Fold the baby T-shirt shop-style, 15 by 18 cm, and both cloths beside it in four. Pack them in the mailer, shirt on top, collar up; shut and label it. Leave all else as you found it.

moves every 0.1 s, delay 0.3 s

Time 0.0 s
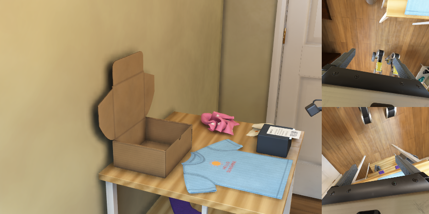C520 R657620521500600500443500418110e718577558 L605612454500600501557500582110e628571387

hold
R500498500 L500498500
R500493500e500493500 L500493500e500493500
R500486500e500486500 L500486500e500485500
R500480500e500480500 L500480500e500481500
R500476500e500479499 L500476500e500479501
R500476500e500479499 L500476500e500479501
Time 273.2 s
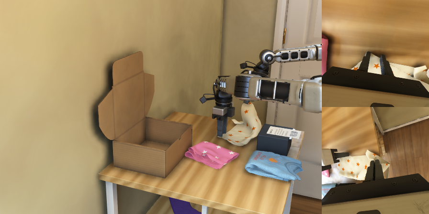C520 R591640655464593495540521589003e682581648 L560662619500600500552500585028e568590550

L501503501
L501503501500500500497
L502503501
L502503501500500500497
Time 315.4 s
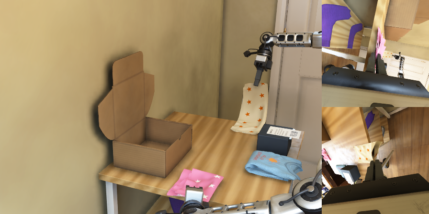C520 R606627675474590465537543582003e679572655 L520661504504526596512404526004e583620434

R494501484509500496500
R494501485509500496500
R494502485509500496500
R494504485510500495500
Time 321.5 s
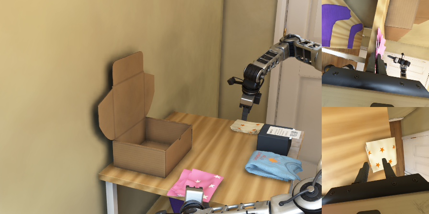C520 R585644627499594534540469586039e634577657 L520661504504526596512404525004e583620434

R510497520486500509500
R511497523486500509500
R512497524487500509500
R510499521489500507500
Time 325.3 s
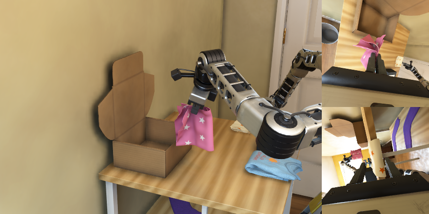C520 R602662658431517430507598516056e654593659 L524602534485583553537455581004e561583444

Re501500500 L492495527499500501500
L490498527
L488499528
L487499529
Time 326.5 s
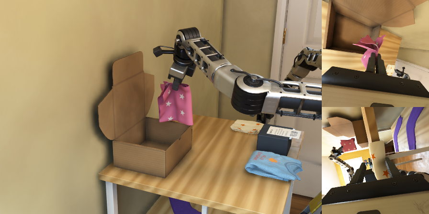C520 R598662653431517430507598516056e656592659 L509596570484585551537458583004e554574485

L487518515
L491521510
L493525507
L495529505
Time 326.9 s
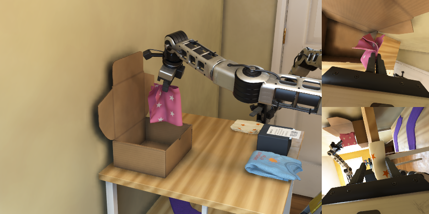C520 R598662653431517430507598516056e656592659 L501601580484585551537458583004e558572502

L497530504
L498526502
L499518501
L499508500
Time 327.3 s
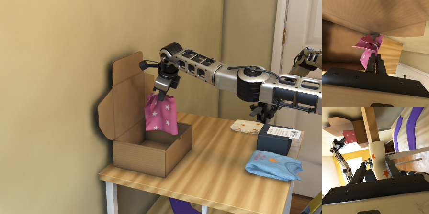C520 R598662653431517430507598516056e656592659 L498612583484585551537458583004e561576510

hold
L500500500
hold
hold
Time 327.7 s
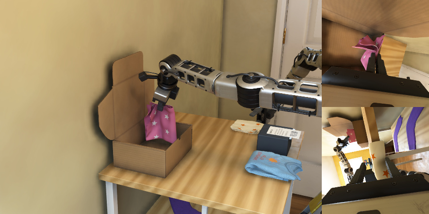C520 R598662653431517430507598516056e656592659 L497620584484585551537458583004e562580511

hold
hold
hold
hold
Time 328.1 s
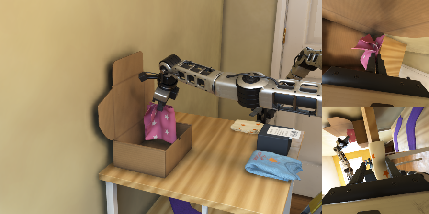C520 R598662653431517430507598516056e656592659 L497620584484585551537458583004e562580511

hold
hold
hold
hold
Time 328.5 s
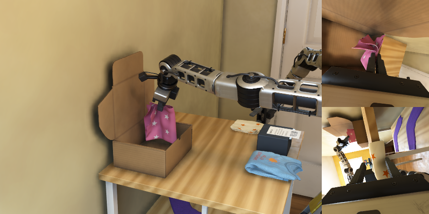C520 R598662653431517430507598516056e656592659 L497620584484585551537458583004e562580511

R501503502497500501504 L500503499
R502505503494500502508 L499507498
R501507502494500503500 L498512497
R499505500494500503500 L498514497
R499502499496500502500e499511497 L498515496
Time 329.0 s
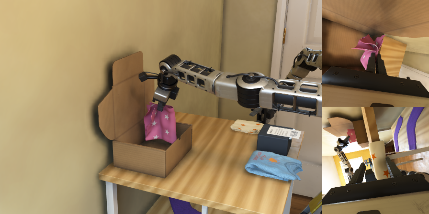C520 R598662654431515430507599515060e655593658 L497620584484585551537458583004e561580511

R499499499499500501493 L497514495
R500496499 L497513494
R500494500500500500491 L497513493499500501500
R500493501 L496513492
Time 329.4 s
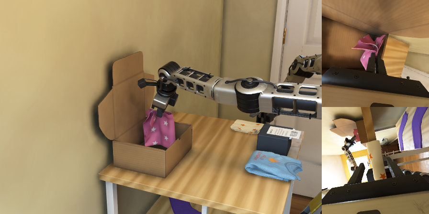C520 R598664654430506428503600506064e651600657 L496626582484585551537458583004e561584509

R500493501500500500494e509495501 L496512491
R501493501 L496513490
R502494502500500500493 L496512490499500500500
R501494502 L496511490498500501500
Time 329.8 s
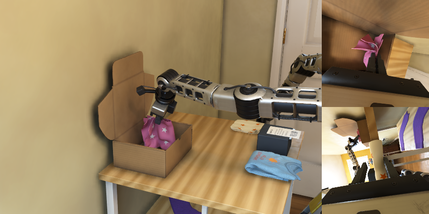C520 R598662654430506428503600506049e653598657 L495632579483585550538459583004e560587507

R500495501500500500495 L495511490498500501500
R499497499 L494511489498500501500e499500496
R499499498 L495510489498500501500
L495509488498500501500
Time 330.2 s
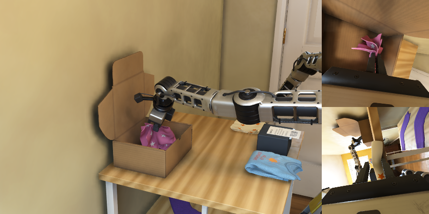C520 R598659655430506429502600506036e656596658 L493637575483586549538460583004e559590504

L495510488498500501500
L494510488497500501500
L494509488496500501500
L495509488496500502500
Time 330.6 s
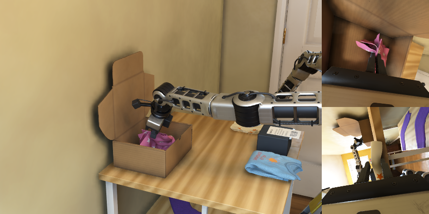C520 R598658654430506428503600506031e657595658 L490642570482587547538463584004e559591502

L495508487496500502500
L495506489
L496504493498500501500
L498503497
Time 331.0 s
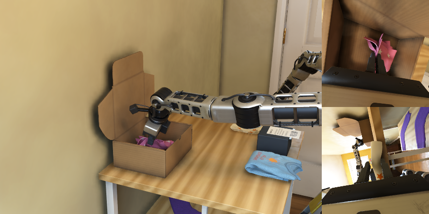C520 R598658654430506429503600506031e657595658 L488646565480588542539468586004e558592501

hold
L500500499
hold
hold
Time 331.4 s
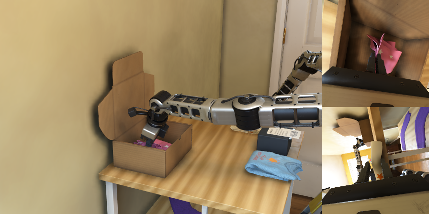C520 R598658654430506429503600506031e657595658 L486648561479589540540471587004e558593501

hold
hold
R500502500500500500492 L498501496
R500504500500500500485 L497502492
R500504500 L496503491
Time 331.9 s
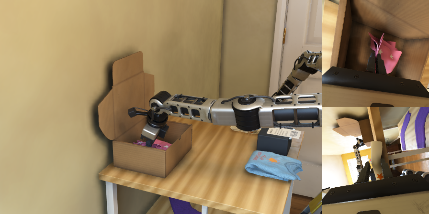C520 R598658654430506429503600506031e657595658 L486648561479589540540471587004e558593500

R500504500500500500492 L497502494500500500510
R500504500 L498501497500500500508
R500504500500500500494 L499500499500500500518
R500503500500500500494 L500498500
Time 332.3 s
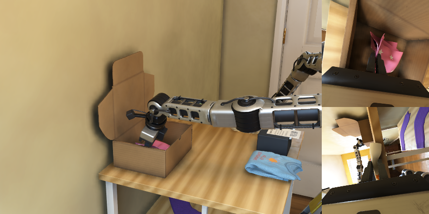C520 R598660654430506429503600507012e656596658 L485649558479589540539471587004e558593499

R500502501 L500497500500500500504
L499495498
R500501500 L499492497
L499486495
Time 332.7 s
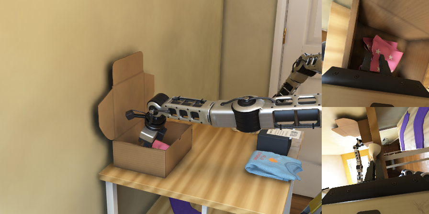C520 R598661654430506429502600506005e655598658 L485649558479589540540471587026e558593499

L499481493
L500475491
L503471491
L507470489
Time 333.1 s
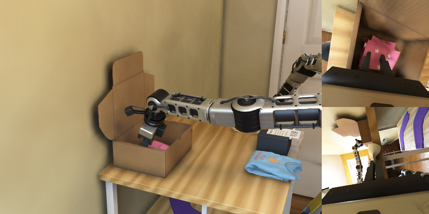C520 R598661654430506429503600506004e655598657 L484644556479589540539471587026e557592496

L509472488
L511476489e497488474
L512483490e498492477
L508491493
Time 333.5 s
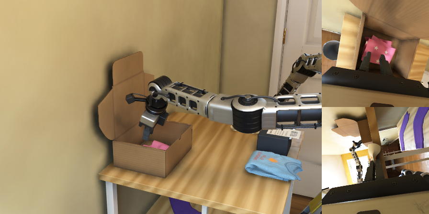C520 R598661654430506429503600506004e655598657 L486631551478589540539471587026e554588486

hold
hold
hold
R500497500503500498500 L505497495499500500500
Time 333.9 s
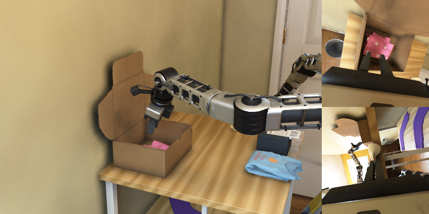C520 R598661654430506429503600506004e654598657 L490625548478589540539471587026e554585477

R500493500507500496500 L511495490498500499506
R500487499511500495500 L518492484497501499500
R499484499513500494500 L523492481496501498505
R499482498514500494500 L526494481496501498500
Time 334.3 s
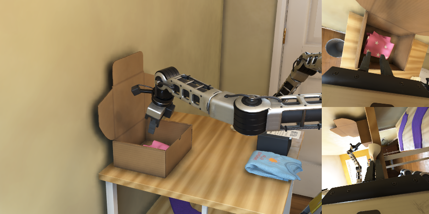C520 R598661654431510429505599510004e655597658 L492624547479590539539472587026e554585476

R499481496515500493500 L527497484496501498504
R498480495515500493500 L529501487495501497500
R497479495515500494500 L532503490495501497505e503498485
R497478494514500494500 L533504492495501497500e504496484
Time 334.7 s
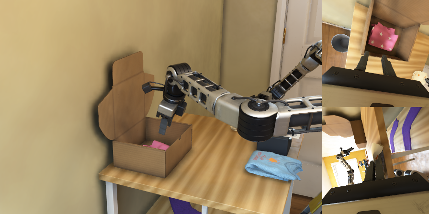C520 R598654653432530433513595529004e668584658 L502621539481592534540476588041e555584465

R496476493513500494500 L533503493495501497505
R494474491512500494500 L533504495495501497500
R493472490512500495500 L533505496495501497504
R492472488511500495500e512491493 L533506497495501497500
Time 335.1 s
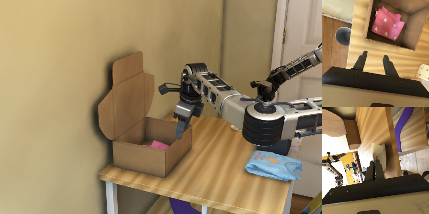C520 R596644651436551442522584549004e683576654 L516623535485595527540481589051e556583457

R491473487510500495500e505493496 L532505498496501497504
R489474487509500495500 L531506500496501497500
R489476485508500496500 L530507502496500498504
R487477483506500497500 L530508505497500498500
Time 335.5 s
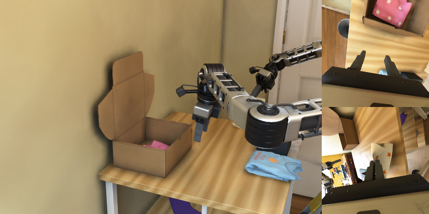C520 R593632646440565453529572563004e689571650 L531625533489597521541486590059e557583454

R485477482505500497500 L531508506497501498504
R483478481505500498500 L531510508497501497500
R483480481505500498500 L531510509497500497504
R482481481505500498500 L530510510496500498500
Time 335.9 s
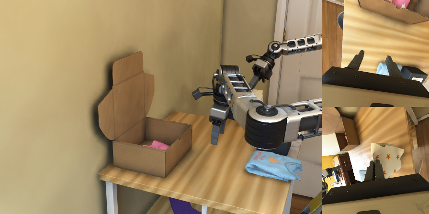C520 R588621639445573461532562571004e689568650 L544628534492598516541489591067e557584455

R481482481505500497500 L529511511496501498504
R480484481504500498500 L529512511497501498500e497503520
R479486481503500499500 L529512511497500498500e497502519
R477486481502500499500 L528512511497500499500
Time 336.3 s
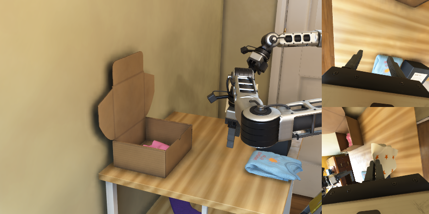C520 R580612630447578467534555576004e682569654 L558632539495599510541493591075e556586461

R475486481502500499500 L527513511497500499503
R474487481502500499500 L526514511498500498500
R474488482502500499500 L526514511498500499500
R473490482502500499500 L526515511497500499500
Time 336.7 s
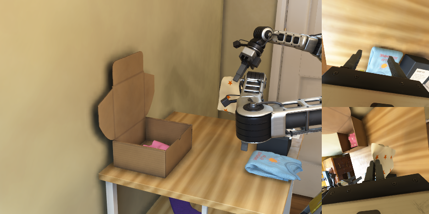C520 R570605622449581471536551578004e667579659 L570638543497600505541496591078e554588470

R472491483502500499500 L525515512
R472493483502500499500 L519513510498500499500
R473495483502500500500 L514510507498500499503
R472496484502500500500 L507505504
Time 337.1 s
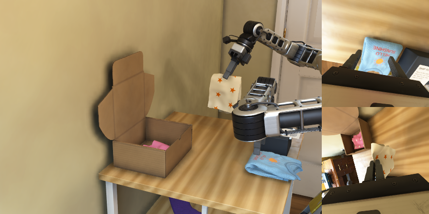C520 R558600614451583473536548580004e645587659 L582644548499600501541499591078e555592480

R471496485e465496486
R470496485501500500500e470495487
R470497486501500500500
R469497486
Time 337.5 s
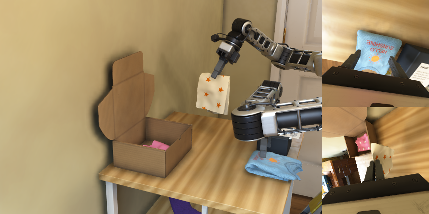C520 R546598607452584475537545581004e627589654 L587648551500600499541501591081e556595487

R469498486501500500500
R470498486
R470499486501500500500
R471499484
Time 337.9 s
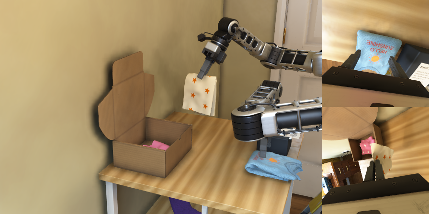C520 R532597601452585476537544582004e613587647 L587648551500600499541500591081e556595487

R471499483
R471500483
R471501482
R471502481
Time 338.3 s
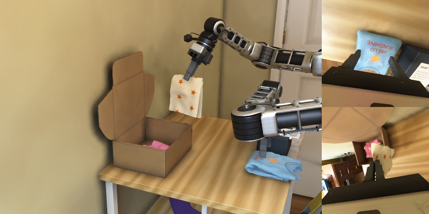C520 R519596594453585477537543582004e602585638 L587648551500600500541500591081e556595487

R471503481
R473504480
R475504479
R477504477
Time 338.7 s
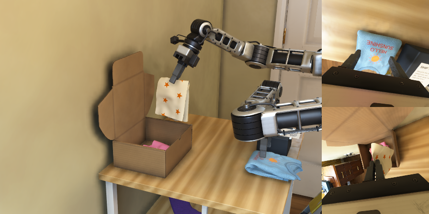C520 R506597586453585477537543582004e593582627 L587648551500600500541500591081e556595487

R480506475
R481510473
R482513473
R484516475
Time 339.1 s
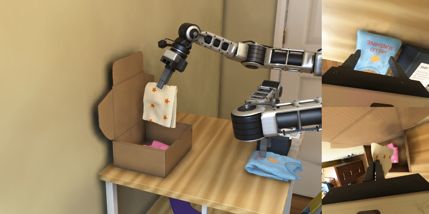C520 R495599576453585477537543582004e585579613 L587648551500600500541500591081e556595487

R486519478
R490523482
R493526486
R496524491
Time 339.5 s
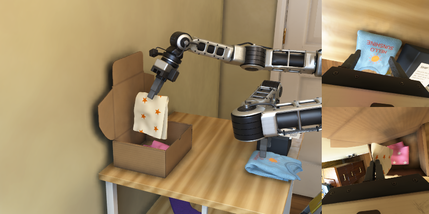C520 R488606564453585477537543582004e581577599 L587648551500600500541500591081e556595487

R498518495
R499510498
hold
R500500500
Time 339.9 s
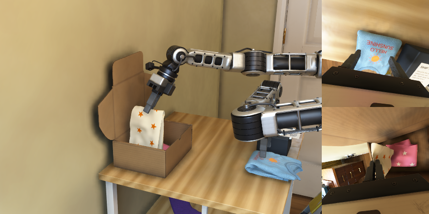C520 R485616559453585477537543582004e580580591 L587648551500600500541500591081e556595487

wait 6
R498501496
R496503492
R496506490499500501500
R497509492
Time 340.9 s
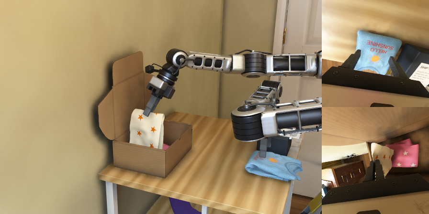C520 R485618559452585477537543582004e580581591 L587648551500600500541500591081e556595487

R499514498499500501500
R501515503499500501500
R504513509
R505510511500500499500
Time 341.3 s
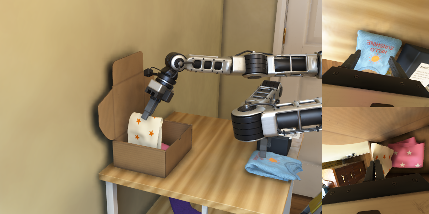C520 R484620555452584476537544582004e580581586 L587648551500600500541500591081e556595487

R506508514
R507508515501500499500
R507509515
R506509513502500499500
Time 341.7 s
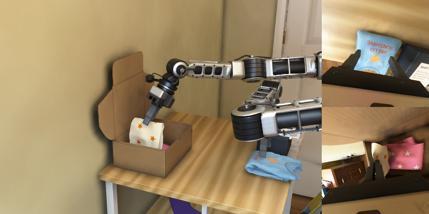C520 R485626558451584476537545581004e580587592 L587648551500600500541500591081e556595487

R506510513
R506510513502500499500
R506510513502500499500
R506511512502500499500
